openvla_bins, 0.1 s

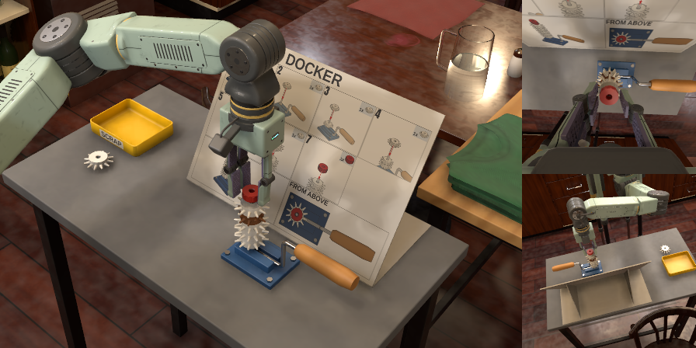R -15 22 1148, -1 77 64, 79 40 -47, 36. Camera 1723, 1 -77 -64

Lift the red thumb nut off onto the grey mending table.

128 128 128 127 159 154 76
